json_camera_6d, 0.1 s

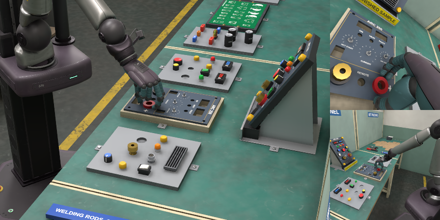R -49 -24 1661, 1 86 50, 83 27 -49, 43, tips 15 16 125, 24 74 125, 6 73 126, -10 41 61, -22 41 55. Base. Camera 870, 0 -86 -51
{"arm": {"position": [-0.049, -0.024, 1.661], "rotation": [0.557, -0.423, 0.715, 0.831, 0.271, -0.487], "gripper": 0.043, "thumb": [0.015, 0.016, 0.125], "index": [0.024, 0.074, 0.125], "middle": [0.006, 0.073, 0.126], "ring": [-0.010, 0.041, 0.061], "little": [-0.022, 0.041, 0.055]}, "base": [0.000, 0.000, 0.000]}

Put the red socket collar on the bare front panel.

{"arm": {"position": [-0.049, -0.027, 1.659], "rotation": [0.557, -0.424, 0.715, 0.831, 0.271, -0.486], "gripper": 0.044, "thumb": [0.015, 0.017, 0.124], "index": [0.024, 0.075, 0.125], "middle": [0.006, 0.076, 0.126], "ring": [-0.010, 0.041, 0.061], "little": [-0.022, 0.041, 0.055]}, "base": [0.000, 0.000, 0.000]}
